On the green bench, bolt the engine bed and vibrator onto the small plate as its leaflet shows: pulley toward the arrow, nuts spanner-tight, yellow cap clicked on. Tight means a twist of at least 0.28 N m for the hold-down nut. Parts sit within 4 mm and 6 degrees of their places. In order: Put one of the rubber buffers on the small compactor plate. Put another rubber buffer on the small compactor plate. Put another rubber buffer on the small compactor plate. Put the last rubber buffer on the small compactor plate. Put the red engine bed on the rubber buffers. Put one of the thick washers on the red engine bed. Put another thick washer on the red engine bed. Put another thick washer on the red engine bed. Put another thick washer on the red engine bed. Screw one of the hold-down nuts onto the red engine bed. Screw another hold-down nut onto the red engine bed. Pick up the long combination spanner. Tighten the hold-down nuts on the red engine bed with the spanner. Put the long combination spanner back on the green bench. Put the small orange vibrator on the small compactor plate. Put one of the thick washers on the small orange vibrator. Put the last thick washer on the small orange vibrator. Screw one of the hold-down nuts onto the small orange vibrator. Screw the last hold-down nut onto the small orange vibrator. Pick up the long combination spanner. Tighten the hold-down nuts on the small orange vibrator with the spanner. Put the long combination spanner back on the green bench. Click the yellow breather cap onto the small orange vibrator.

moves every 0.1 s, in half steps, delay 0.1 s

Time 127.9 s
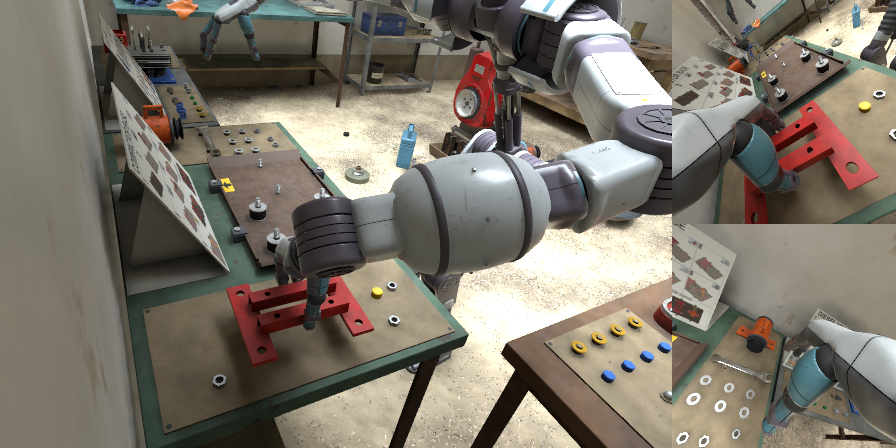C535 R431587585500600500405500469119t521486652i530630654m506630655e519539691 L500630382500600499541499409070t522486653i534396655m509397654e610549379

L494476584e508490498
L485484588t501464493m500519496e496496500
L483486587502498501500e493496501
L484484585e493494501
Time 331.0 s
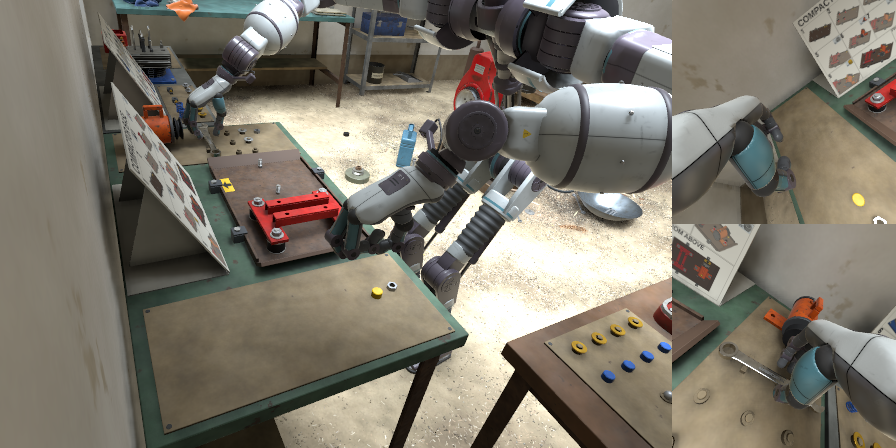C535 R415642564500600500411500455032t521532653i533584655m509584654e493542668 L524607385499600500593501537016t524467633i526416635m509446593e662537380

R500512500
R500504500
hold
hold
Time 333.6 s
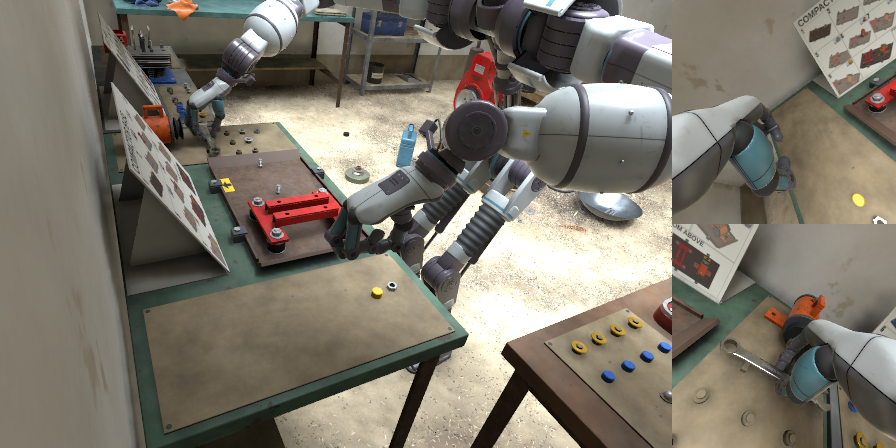C535 R414642564500600500411500455014t521541653i534576654m509576654e493542668 L524607385499600500593501537016t524467633i526416635m509446593e662537380

R504432493
R509424489500498500500e508474511
R512434484500486500500
R517454478501472498500
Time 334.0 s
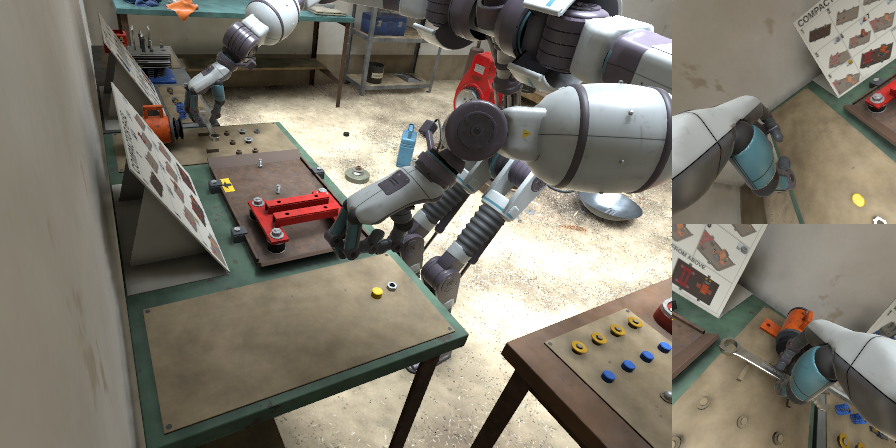C535 R415631563500600500411500454014t521541653i534576654m509576654e495538671 L524607385499600500593501537016t524467633i526416635m509446593e662537380

R519470474501464498500
R520480472500462500500
R521486471500462500500
R523490467500462500500
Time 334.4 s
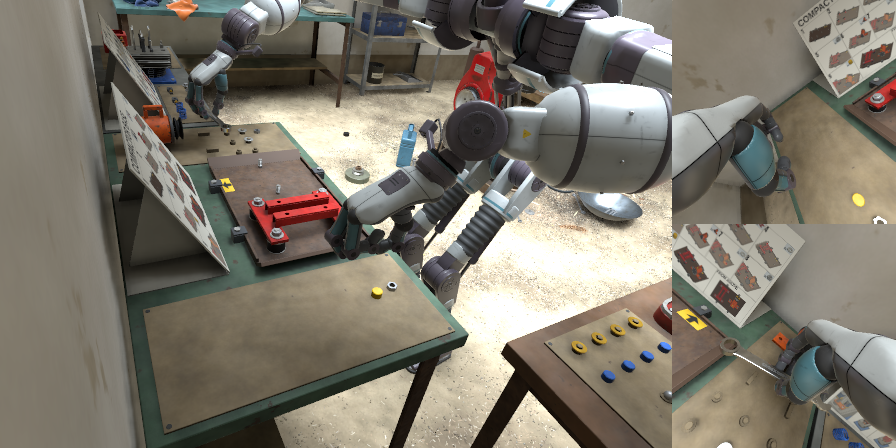C535 R419622558500600501425500434014t521541653i534576654m509576654e495536671 L524607385499600500593501537016t524467633i526416635m509446593e662537380

R523494467498462499500
R523498467498464499500e487494483
R525500468501464498500
R525500468501462498500
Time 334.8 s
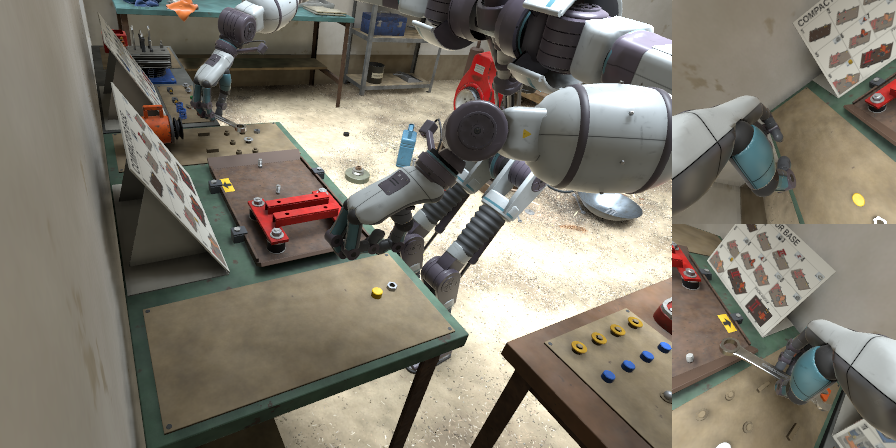C535 R424620551499600500446500416014t521541653i534576654m509576654e493535669 L524607385499600500593501537016t524467633i526416635m509446593e662537380

R526502466499462497500
R523500467498464499500
R525500468500464500500
R525498468500464500500
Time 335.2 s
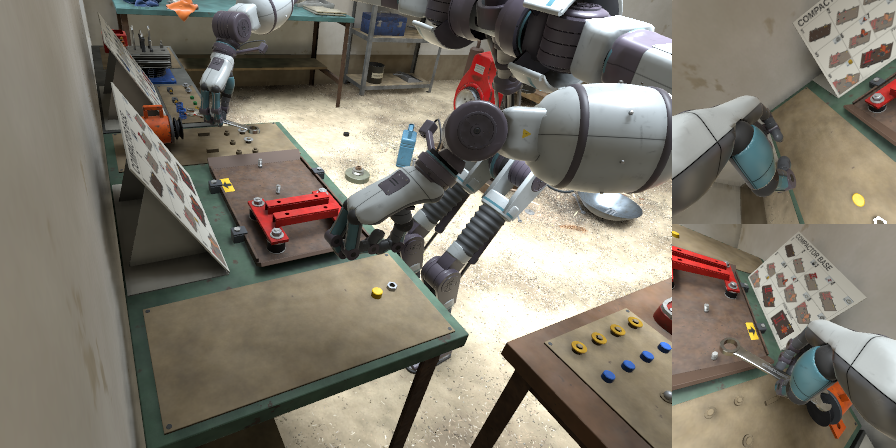C535 R430621544500600500472500404014t521541653i534576654m509576654e489536664 L524607385499600500593501537016t524467633i526416635m509446593e662537380

R525498468500462500500e478504469
R523500467501462498500e478502469
R524498465499464497500e477506467
R525500468499464497500
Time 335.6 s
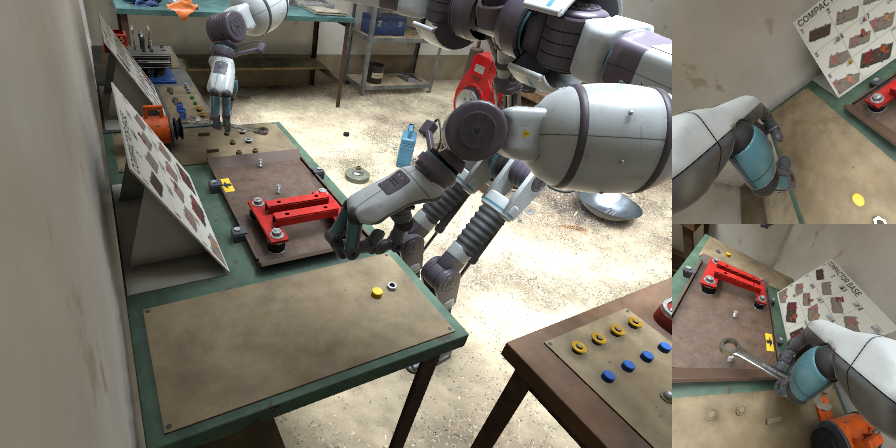C535 R435621537499600501500500400014t521541653i534576654m509576654e485537658 L524607385499600500593501537016t524467633i526416635m509446593e662537380

R525498468500464500500
R524500470500466500500
R514500480500478500500
hold
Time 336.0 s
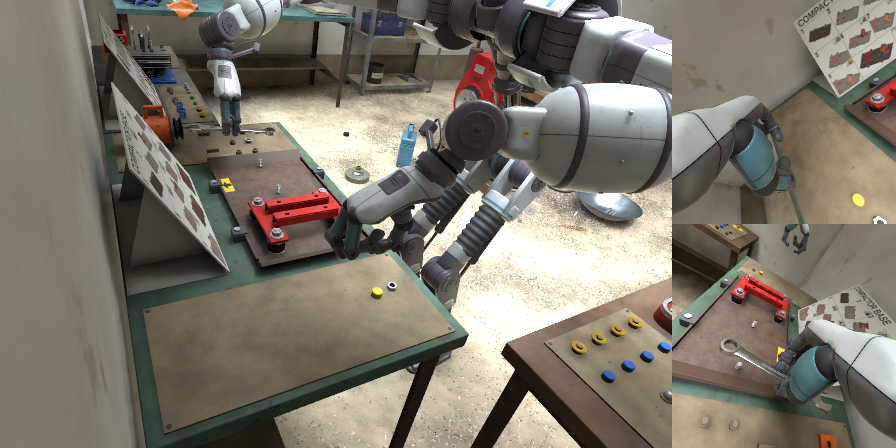C535 R440621530499600500526500403014t521541653i534576654m509576654e480539651 L524607385499600500593501537016t524467633i526416635m509446593e662537380

hold
R501498503
hold
hold
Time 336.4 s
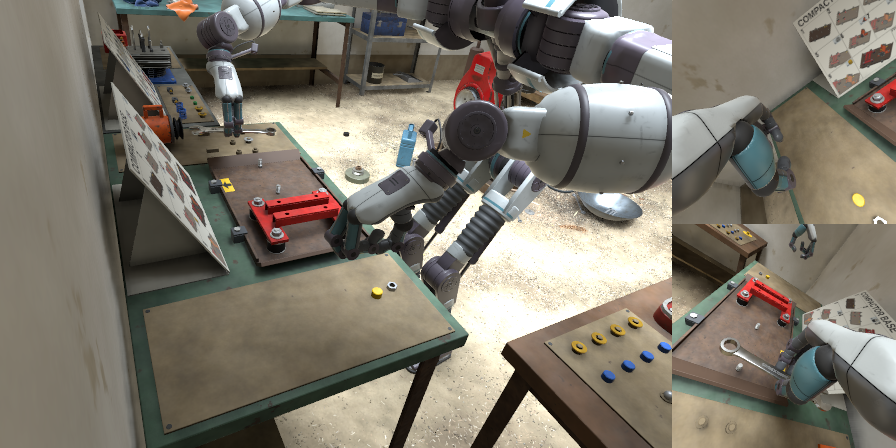C535 R441621529499600500530500405014t521541653i534576654m509576654e480540650 L524607385499600500593501537016t524467633i526416635m509446593e662537380

R511500485501484498500
R520500472501468498500
R524500465500464500500e476502452
R524500465500464500500
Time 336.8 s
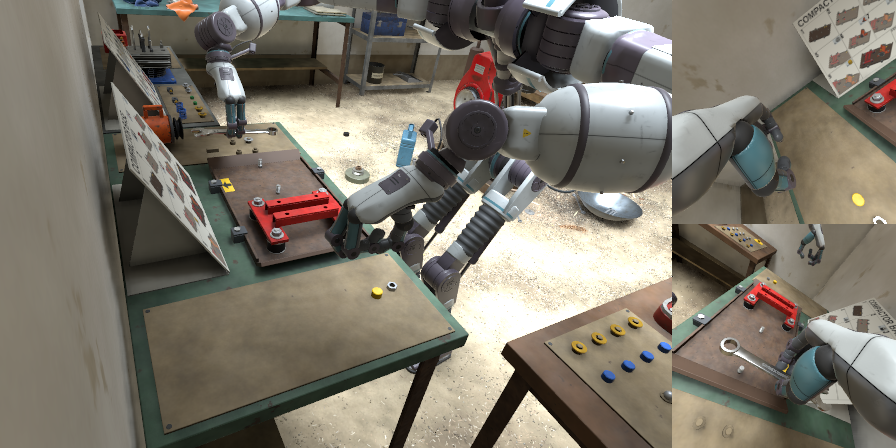C535 R443621526500600500540500409014t521541653i534576654m509576654e478541646 L525607385499600500593501537016t524467633i526416635m509446593e662537380

R526496466500462500500
R528500467502462501500t503521493i498488496
R523498467502462501500
R523500467501464498500e480502445
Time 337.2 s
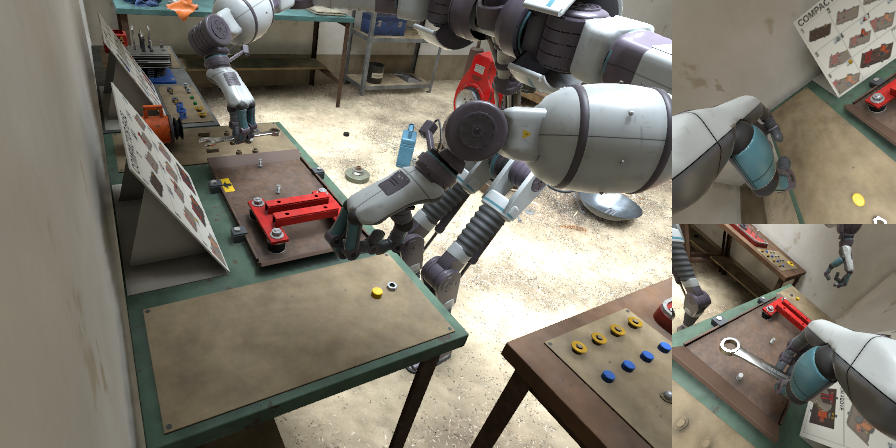C535 R449621519499600500564500423014t521541653i534576654m509576654e473542636 L524607385499600500593501537016t524467633i526416635m509446593e662537380

R526500466501464498500
R526498466500464500500
R526498466500462500500
R525500468502462501500
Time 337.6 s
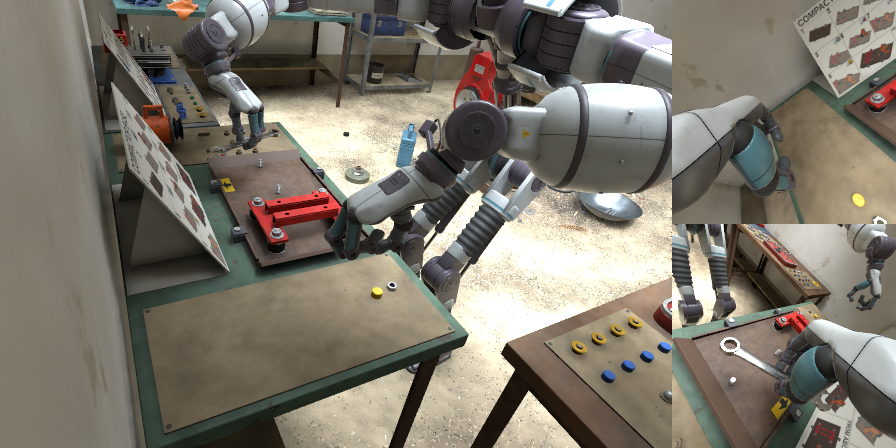C535 R454620512500600499583500444014t522541653i534576654m509576654e469543625 L524607385499600500593501537016t524467633i526416635m509446593e662537380

R523502467502464501500e486498439
R525502468500464500500e487498438
R525504468500462500500e490502437
R525508468500462500500e491502438
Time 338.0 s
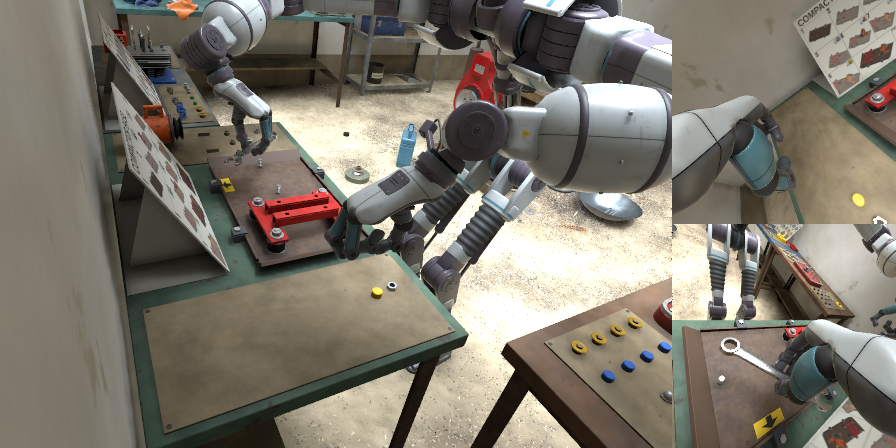C535 R459621505500600499595500469014t522541653i534576654m509576654e466544612 L524607385499600500593501537016t524467633i526416635m509446593e662537380

R524514470503464499500
R519518474502468501500
R514522480500474500500
R508528491500480500500
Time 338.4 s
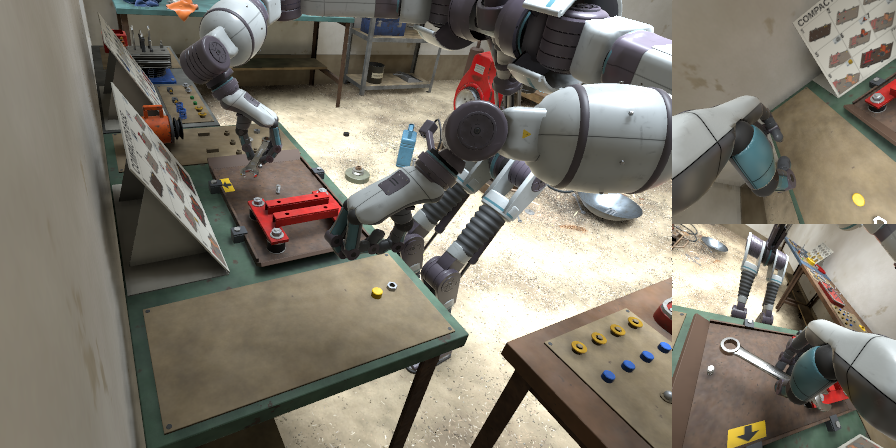C535 R464624498500600499600500496014t522541653i534576654m509576654e465545599 L524607385499600500593501537016t524467633i526416635m509446593e662537380

R505530496
R501526498
R500522500
R500520500e500504496
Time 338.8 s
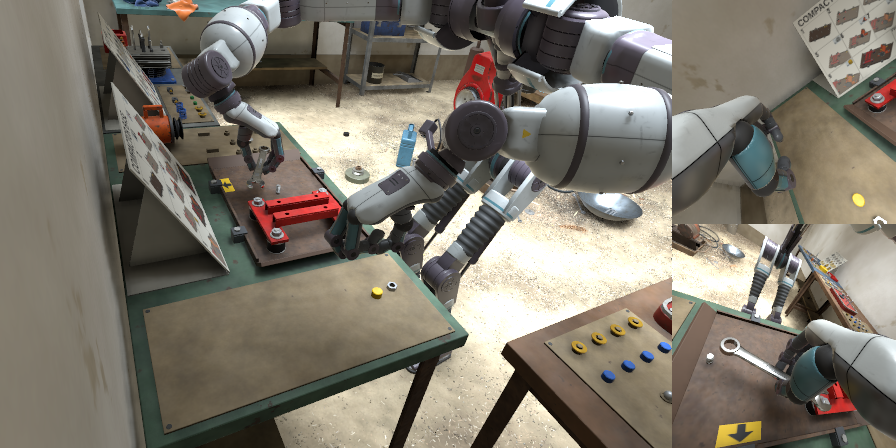C535 R465630497500600499600500505014t522541653i534576654m509576654e465549595 L524607385499600500593501537016t524467633i526416635m509446593e662537380

R500518500
R500514500
hold
hold
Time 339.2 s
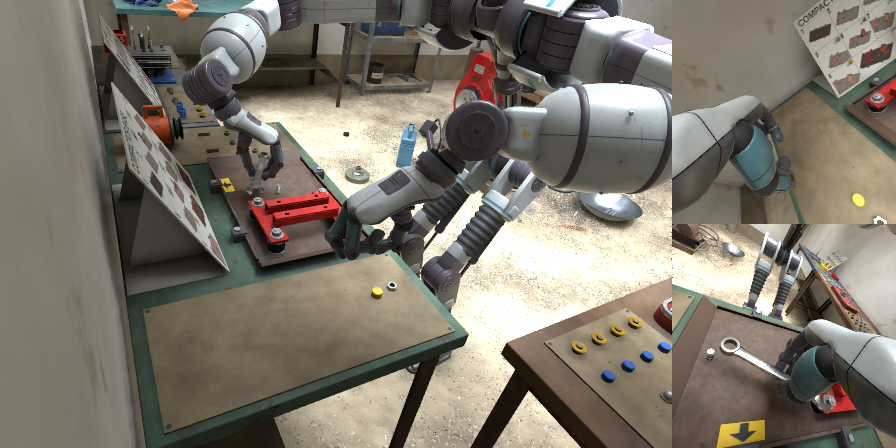C535 R465634497500600499600500505014t522541653i534576654m509576654e465551594 L524607385499600500593501537016t524467633i526416635m509446593e662537380

hold
hold
hold
R501500498503500499500
R503502495
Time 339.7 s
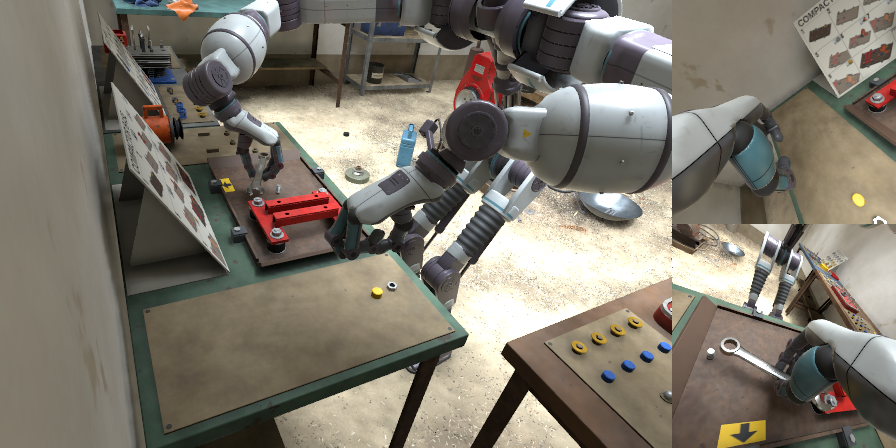C535 R465635497500600499600500505014t522541653i534576654m509576654e465551594 L524607385499600500593501537016t524467633i526416635m509446593e662537380

R503502490503500499500
R503502490
R503502490
R503502490
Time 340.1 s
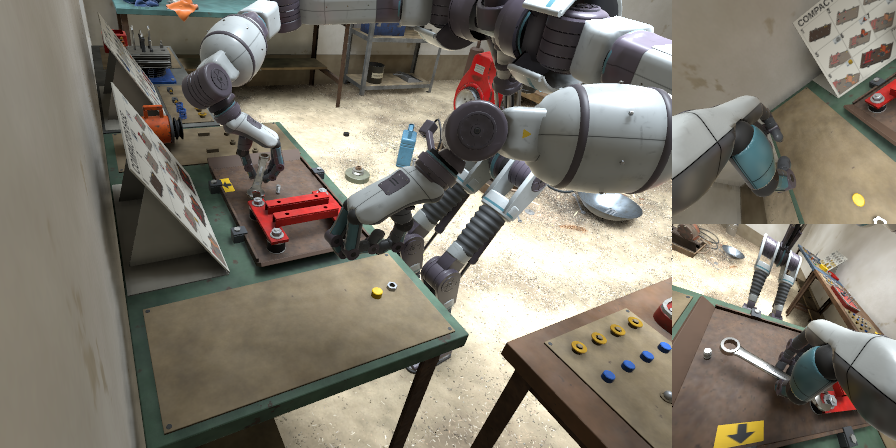C535 R466635495501600501600499505014t522541653i534576654m509576654e465551592 L524607385499600500593501537016t524467633i526416635m509446593e662537380

R504500493
R505500496
R499500497
R495500497
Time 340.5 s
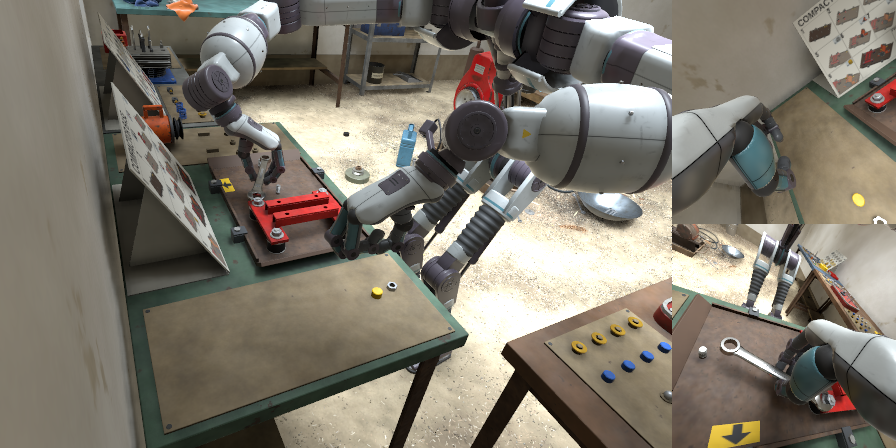C535 R466636494500600501600499505014t522541653i534576654m509576654e465552590 L524607385499600500593501537016t524467633i526416635m509446593e662537380

R499498497
R505498498
R504498497
R497500496
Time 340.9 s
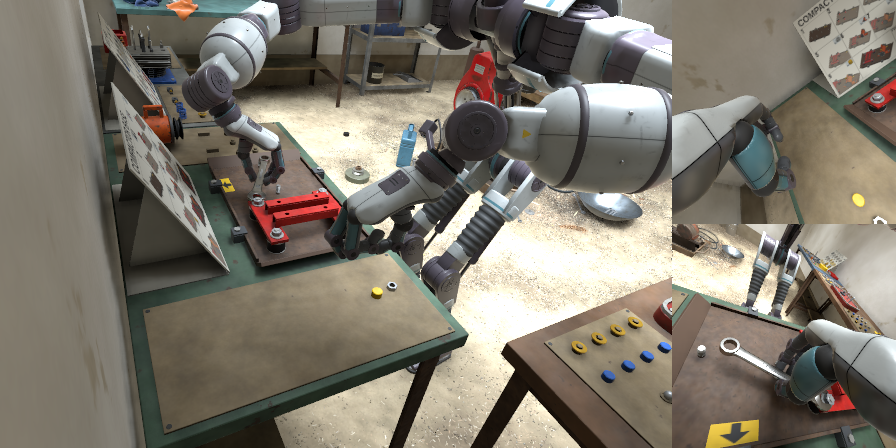C535 R466636493501600501600499505014t522541653i534576654m509576654e465552590 L524607385499600500593501537016t524467633i526416635m509446593e662537380

R500500496
R505500496
R504498493
R503498490
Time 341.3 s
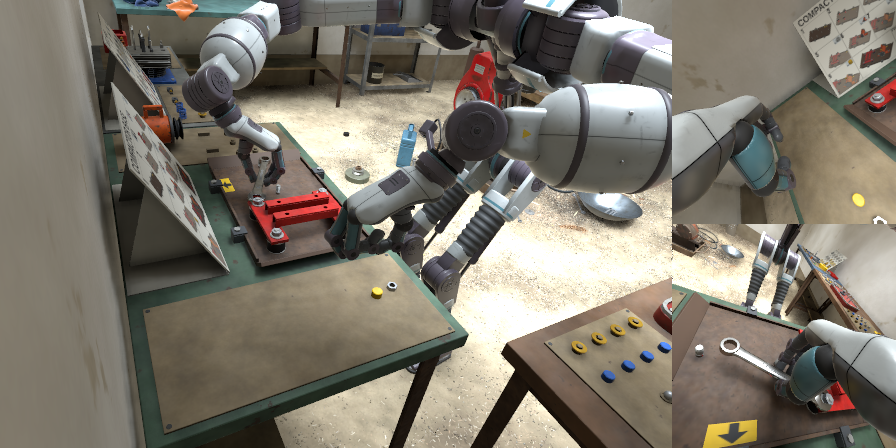C535 R467636492500600501600499505014t522541653i534576654m509576654e465552589 L524607385499600500593501537016t524467633i526416635m509446593e662537380

R503498490e500494488
R503500490
R502498492
R501500494
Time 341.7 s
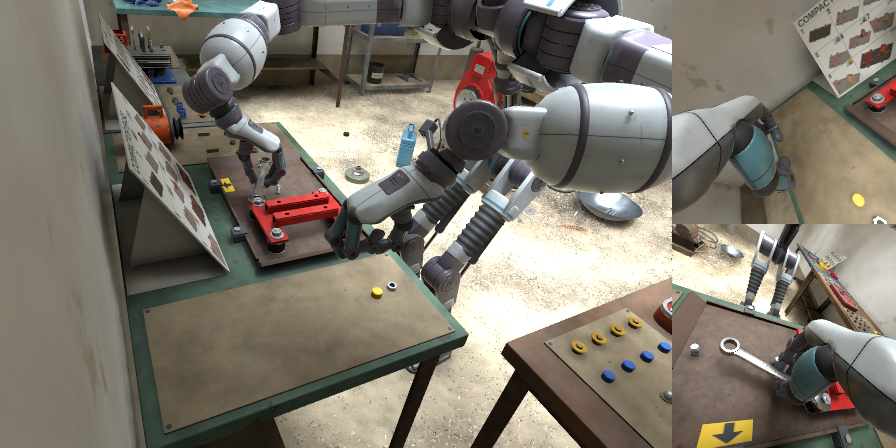C535 R467636490500600501600500505014t522541653i534576654m509576654e465552587 L524607385499600500593501537016t524467633i526416635m509446593e662537380

R500498496
hold
hold
R512498500500514500500
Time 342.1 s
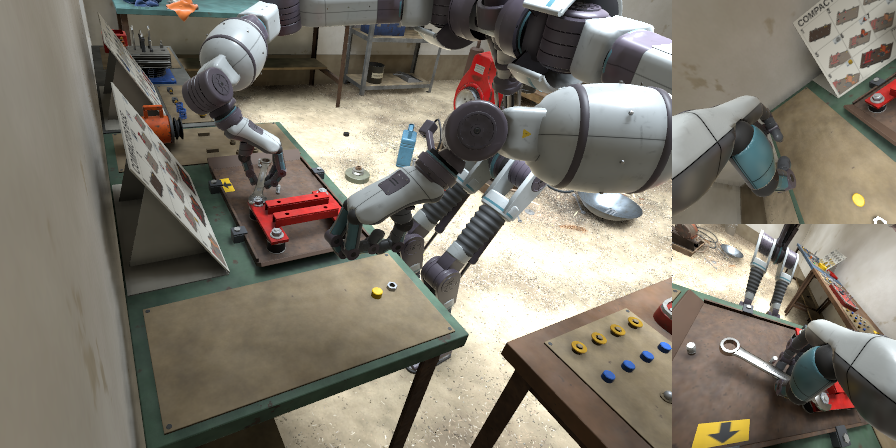C535 R467636490501600501600499505014t522541653i534576654m509576654e466552586 L524607385499600500593501537016t524467633i526416635m509446593e662537380

R525498500500528500500
R531498499498536499500e499498543
R530500496498536499500
R528498495500536500500
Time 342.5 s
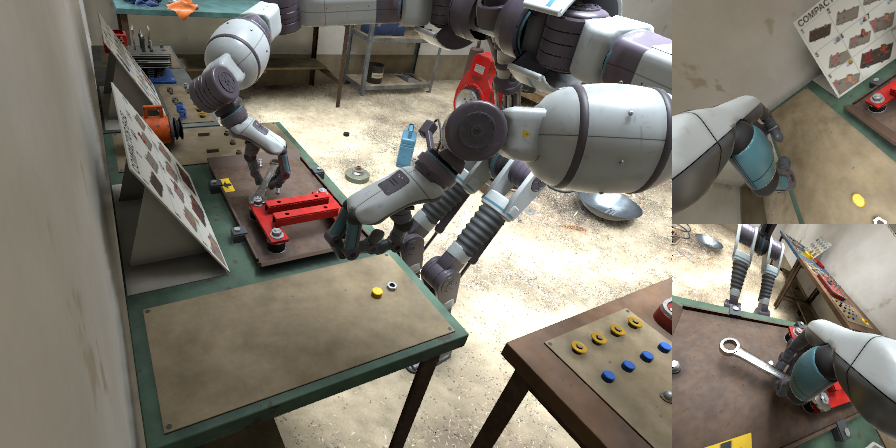C535 R471636489501600501599500488014t522541653i534575654m509575654e465552592 L524607385499600500593501537016t524467633i526416635m509446593e662537380

R529498493498536499500
R531498490498536499500
R529500489498534499500e501496531
R528500486498534499500t502522493i498489496m500492497e501492526
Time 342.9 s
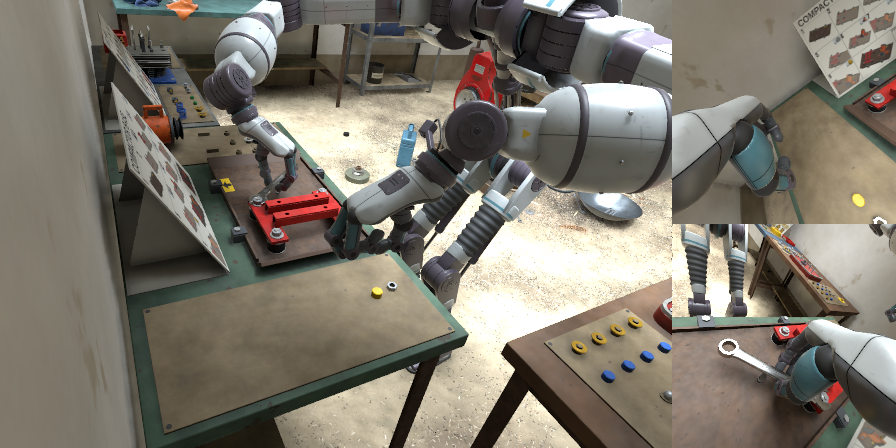C535 R477636488501600501592500461014t521540653i534574654m509575654e466552600 L524607385499600500593501537016t524467633i526416635m509446593e662537380

R527498485498532499500
R524498486498528499500
R519498487498522499500
R512498491
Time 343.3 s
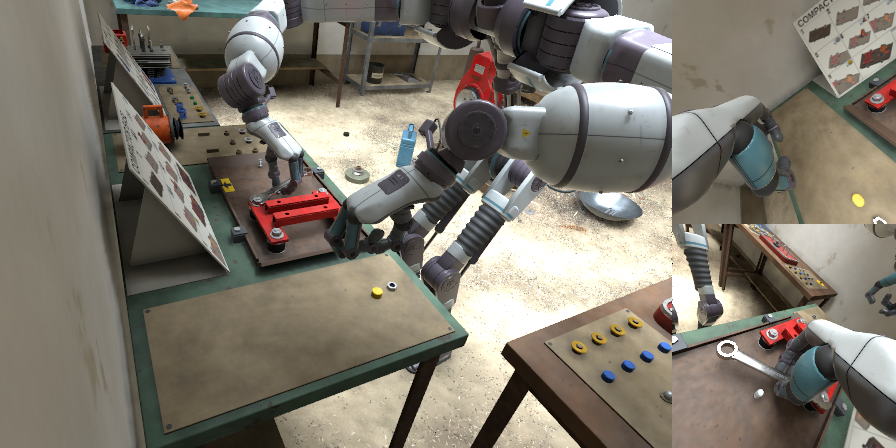C535 R482636486501600501581500441014t520539653i533573654m509574653e466551605 L524607385499600500593501537016t524467633i526416635m509446593e662537380

hold
hold
hold
R507498492500508500500
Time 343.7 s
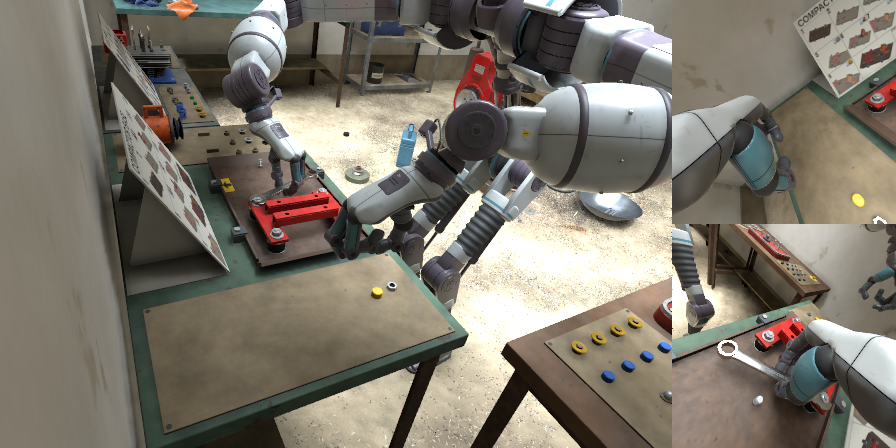C535 R483636485501600501578499437014t521539653i533573654m509574654e466551606 L524607385499600500593501537016t524467633i526416635m509446593e662537380

R511498488500516500500t504524492i498491496
R513498489498516499500
R513498489498512499500e499492502
hold
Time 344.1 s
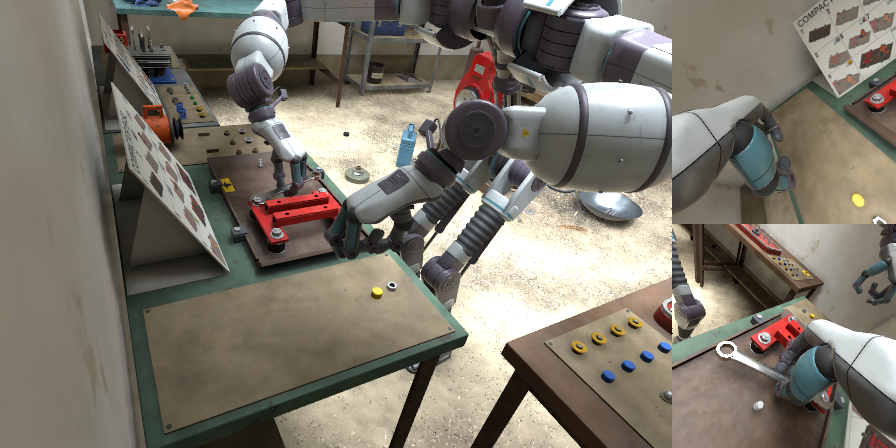C535 R484636484501600501572499430014t520539653i532573653m509574654e466550607 L524607385499600500593501537016t524467633i526416635m509446593e662537380

hold
Ri499493498
hold
R506498494
R502498497500494500500
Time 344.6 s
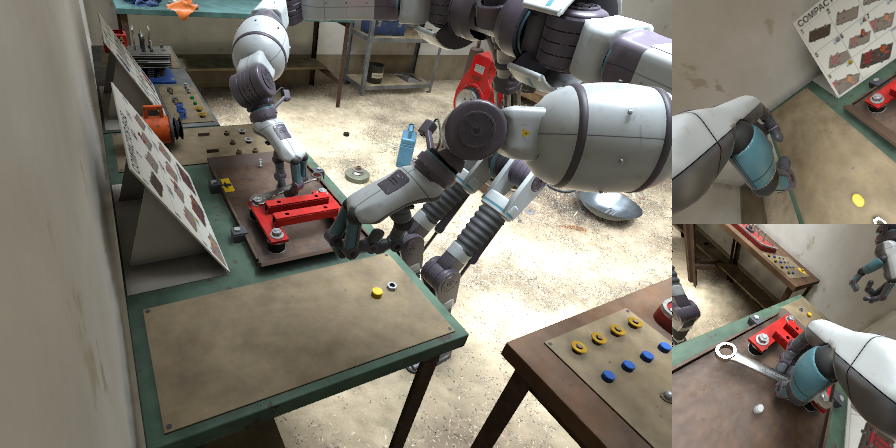C535 R485636484502600501570499428015t520538653i532572653m509574653e466549607 L524607385499600500593501537016t524467633i526416635m509446593e662537380

R498498499500488500500
R496498503500486500500
R496498503499488502500
R499498506
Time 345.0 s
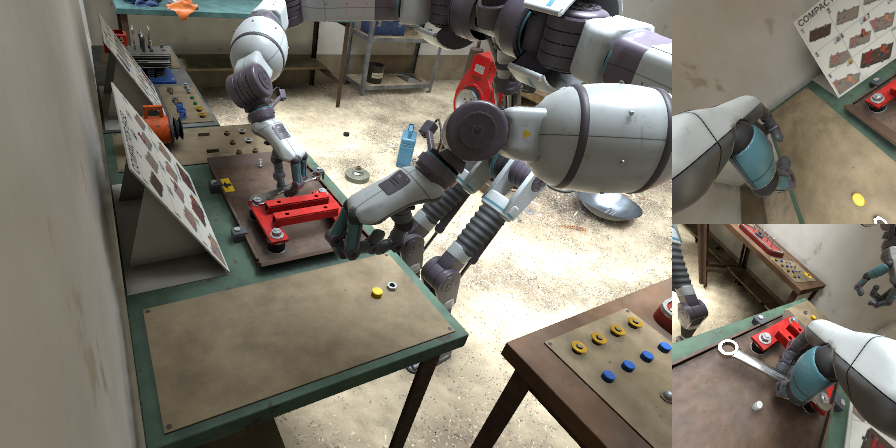C535 R484636484502600501575499434014t521539653i532574654m509574654e466550606 L525607385499600500593501537016t524467633i526416635m509446593e662537380

R502500508
R507500513
R509498517
R510498519
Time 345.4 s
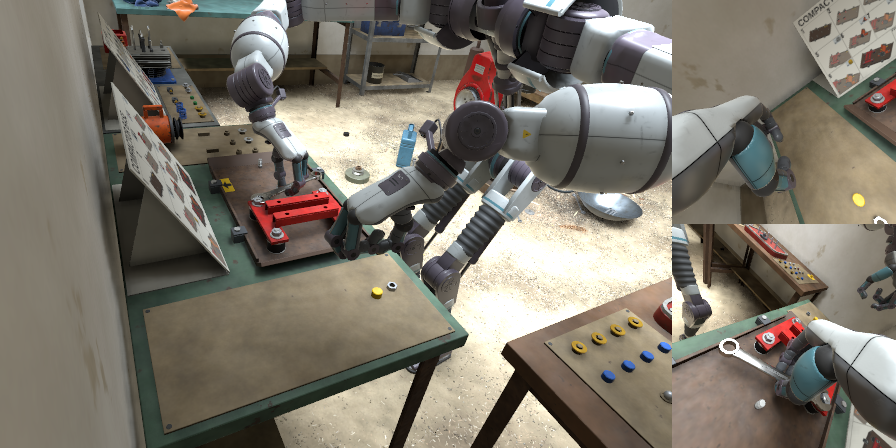C535 R485636486501600500576499435014t521540653i532574654m509575654e466551607 L524607385499600500593501537016t524467633i526416635m509446593e662537380

R509496521
R508490518
R505484512e500486509
R502478505501498498500e498484503
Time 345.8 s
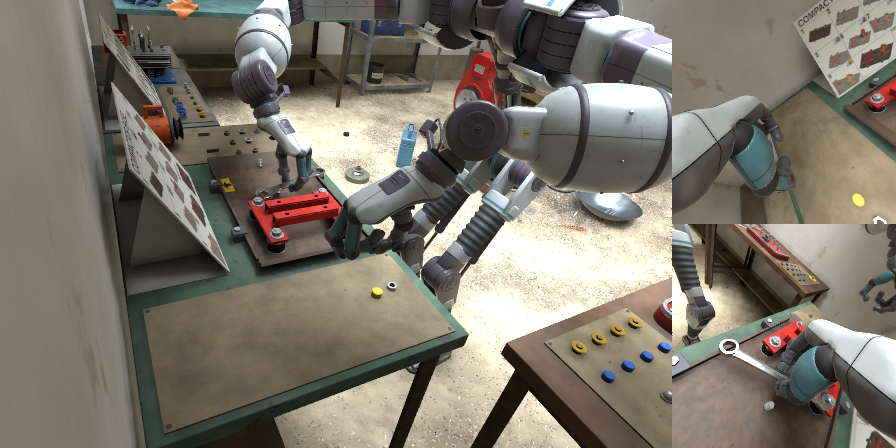C535 R487634490501600500576500435014t522540653i532575654m509575654e467550611 L524607385499600500593501537016t524467633i526416635m509446593e662537380

R502474501e498486503
R505468503e499484506
R512464507e500480512
R533468519500498500500e503482520
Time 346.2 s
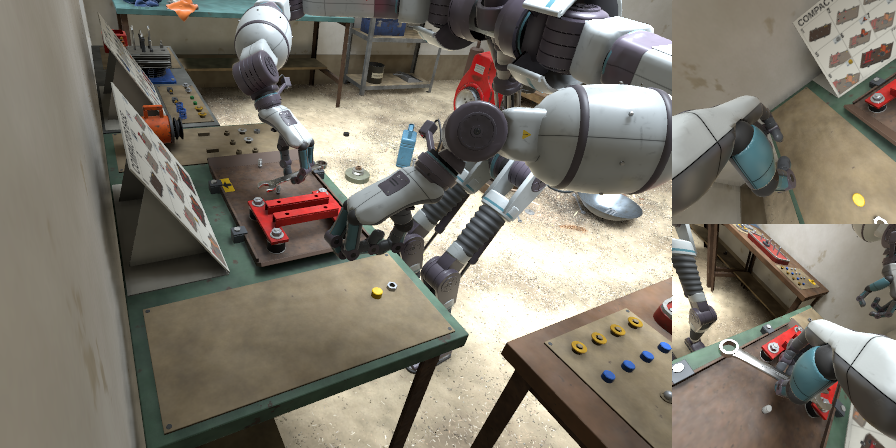C535 R487628491501600501576499435014t522540653i532575654m509575654e467547613 L524607385499600500593501537016t524467633i526416635m509446593e662537380

R557480532501496498500e505486528
R570490539501494498500e506492531
R573494541500494500500e506494533
R575498542501494498500e507496529
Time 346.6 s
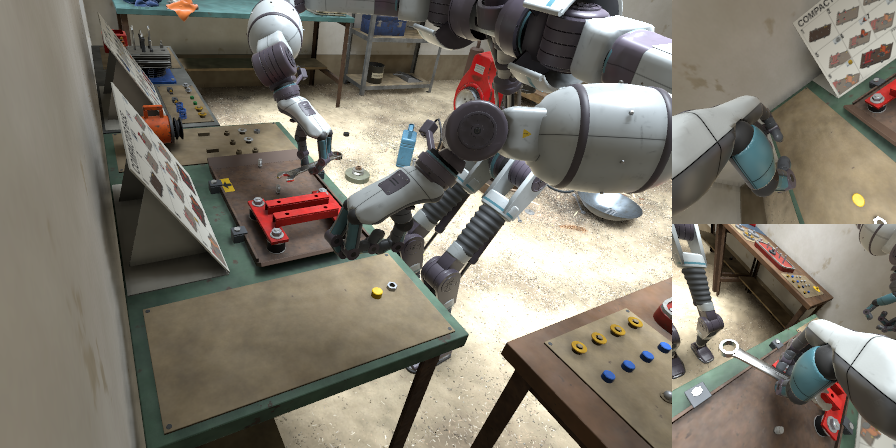C535 R500625498501600501578499438014t522540653i532575654m509575654e468543618 L524607385499600500593501537016t524467633i526416635m509446593e662537380

R575498542501494498500e507496529
R573502541501494498500e507498525
R570506539501494498500e506502522
R556512531e506506515
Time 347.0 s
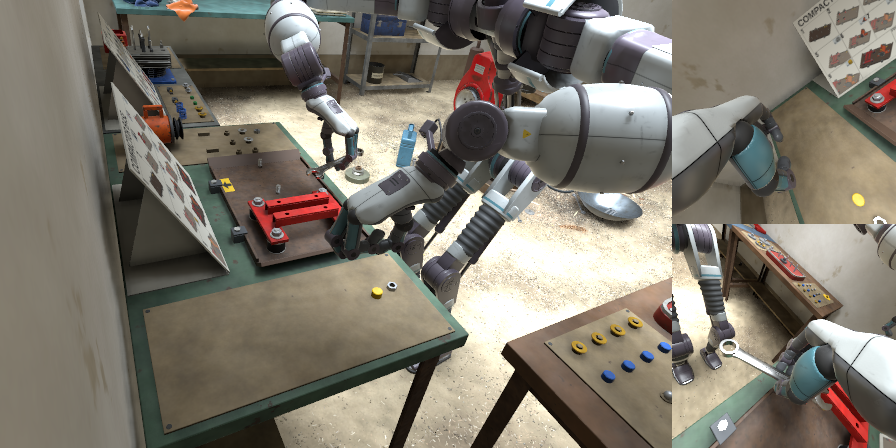C535 R516625507501600501581500441014t522540653i532575654m509575654e469542624 L524607385499600500593501537016t524467633i526416635m509446593e662537380

R542520524501496498500e502510508
R523522513
R509522505
R500520500
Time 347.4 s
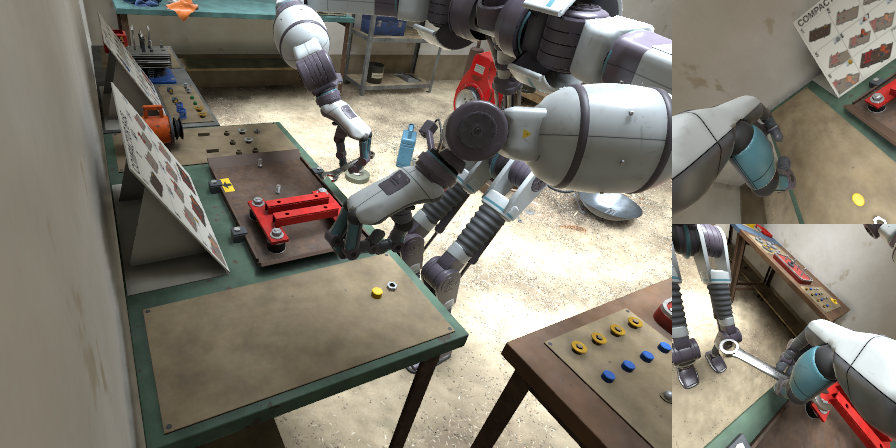C535 R524629511502600502582499443014t522540653i532575654m509575654e470544626 L524607385499600500593501537016t524467633i526416635m509446593e662537380

R500520500
R500518500
R500514500
R500508500
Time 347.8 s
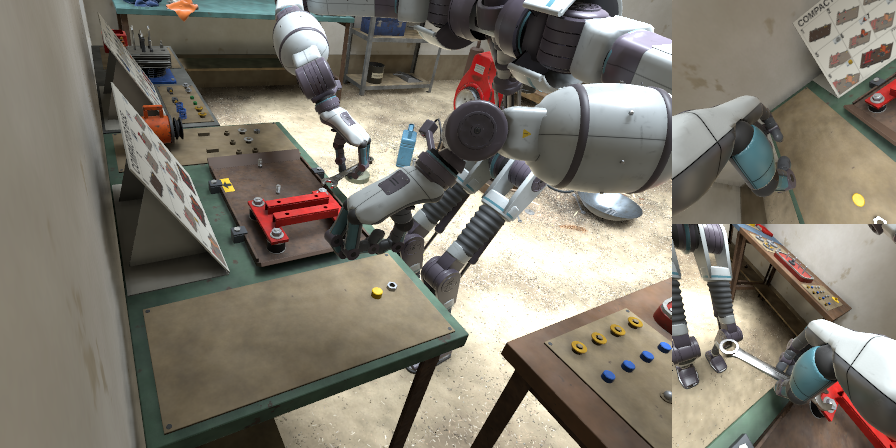C535 R523634511502600502582499443014t522540653i532575654m509575654e470547626 L524607385499600500593501537016t524467633i526416635m509446593e662537380

hold
hold
hold
R501500498500504500500
R502502497503512499500
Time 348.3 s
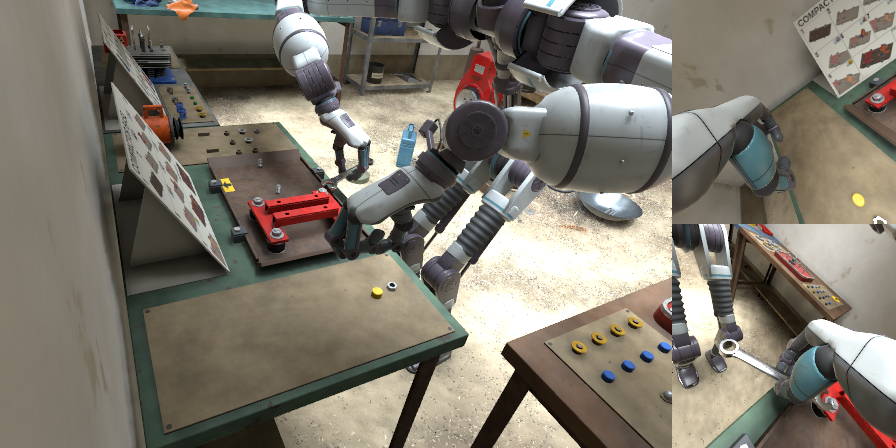C535 R524634511502600502582499443014t522540653i532575654m509575654e470548626 L524607385499600500593501537016t524467633i526416635m509446593e662537380

R503502495503512499500
R499502493
R496502491500502500500
R496502491e497496489
